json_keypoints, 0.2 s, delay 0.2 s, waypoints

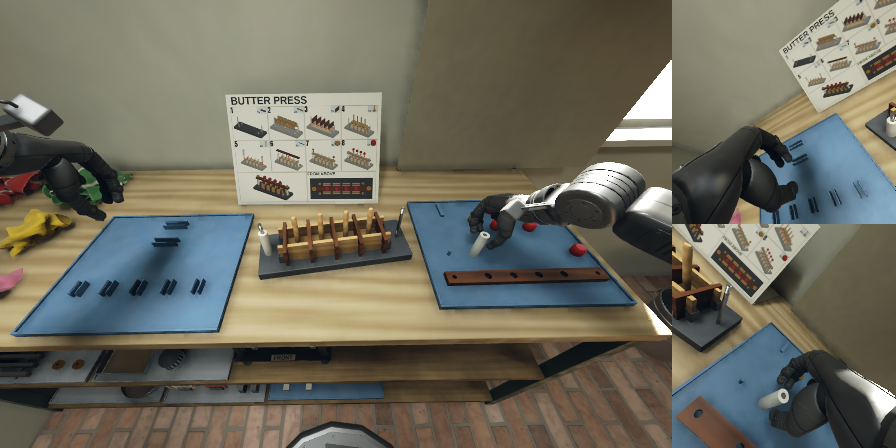R 553 -277 78, 0 0 -100, 96 28 0, 35, tips 14 22 125, 23 71 126, 6 72 126, -10 40 66, -21 39 60. L 417 414 238, 0 0 -100, -97 -26 0, 26, tips 15 -26 124, 24 -67 126, 7 -68 125, -10 -40 66, -21 -39 60. Base. Head 6 37. Camera 153 9 497, 69 8 -72, 10 -99 -1
{"right": {"points": [552.4, -277.4, 197.5, 526.2, -284.6, 77.4, 579.0, -269.3, 77.6], "thumb": [14.5, 21.8, 124.8], "index": [23.3, 71.4, 125.8], "middle": [6.1, 72.1, 125.7], "ring": [-9.9, 40.4, 66.2], "little": [-21.4, 39.1, 59.6]}, "left": {"points": [417.6, 414.4, 358.1, 395.0, 408.5, 238.1, 439.9, 420.4, 238.1], "thumb": [14.9, -25.8, 124.2], "index": [23.7, -66.8, 125.7], "middle": [6.6, -67.6, 125.2], "ring": [-9.6, -40.2, 65.7], "little": [-21.4, -39.0, 59.6]}, "base": [0.0, 0.0, 0.000], "head": [0.100, 0.648]}

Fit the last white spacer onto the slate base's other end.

{"right": {"points": [552.4, -278.1, 184.5, 535.7, -282.5, 64.4, 569.6, -272.7, 64.6], "thumb": [15.3, 31.8, 124.8], "index": [23.4, 59.7, 125.9], "middle": [6.1, 61.7, 125.7], "ring": [-9.9, 40.7, 65.7], "little": [-21.0, 39.1, 59.3]}, "left": {"points": [416.9, 415.1, 358.0, 395.0, 409.4, 238.0, 439.7, 421.0, 238.1], "thumb": [14.9, -25.0, 124.3], "index": [23.6, -66.6, 125.3], "middle": [6.6, -67.7, 125.2], "ring": [-9.7, -40.3, 65.7], "little": [-21.3, -39.0, 58.9]}, "base": [0.1, 0.1, 0.000], "head": [0.095, 0.650]}
